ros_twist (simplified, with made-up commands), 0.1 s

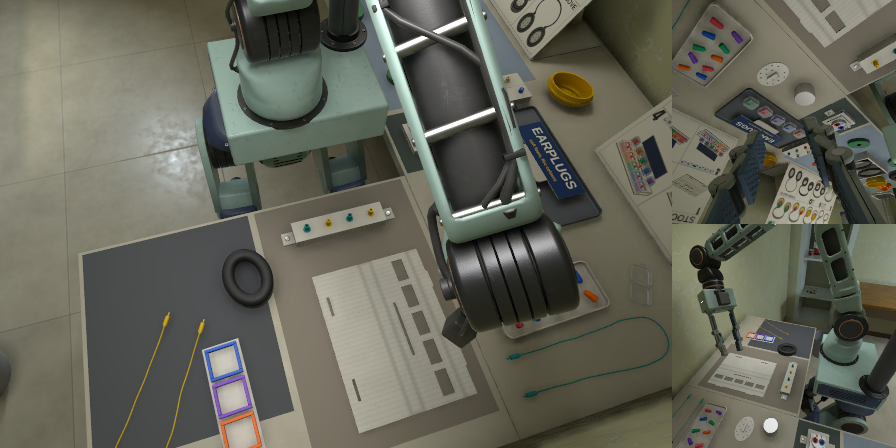R 387 183 1058, -42 42 -80, -49 -85 -19, 42. Base. Camera 579 -82 1561, -44 15 -88, 27 96 3

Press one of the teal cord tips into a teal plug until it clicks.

twist: {linear: {x: 0.013, y: 0.051, z: -0.048}, angular: {x: -0.35, y: -0.27, z: 0.98}}
gripper: {position: 0.042}
cmd_vel: {linear: {x: 0.000, y: 0.000}, angular: {z: 0.00}}
